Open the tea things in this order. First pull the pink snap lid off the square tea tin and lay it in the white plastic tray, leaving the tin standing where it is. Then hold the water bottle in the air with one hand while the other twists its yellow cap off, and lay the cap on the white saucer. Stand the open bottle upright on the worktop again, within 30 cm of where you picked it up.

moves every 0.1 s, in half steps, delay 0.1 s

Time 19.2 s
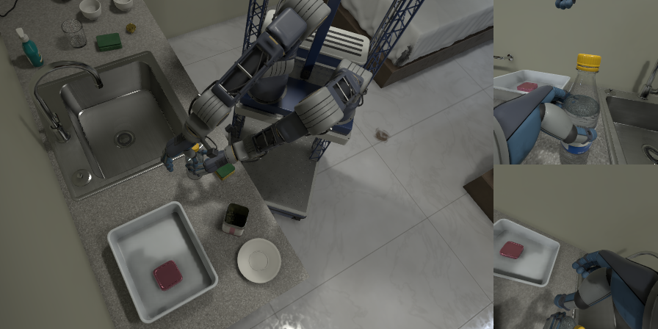C563 R478731364515597482401513491054t512506604i518572605m503573605r489573602e550651431 L483782392423553536548511587053t512492605i517425606m503426605r489428603e565690385

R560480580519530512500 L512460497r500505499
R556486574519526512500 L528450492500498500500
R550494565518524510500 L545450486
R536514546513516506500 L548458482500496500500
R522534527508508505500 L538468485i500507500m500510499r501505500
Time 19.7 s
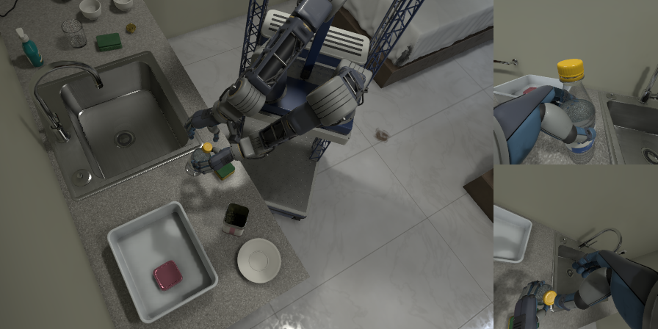C563 R492727385502600496402502518054t512506604i518572605m503573605r489573602e563648444 L489772390423553535547511587050t513490605i517429606m503427605r489429602e572680388

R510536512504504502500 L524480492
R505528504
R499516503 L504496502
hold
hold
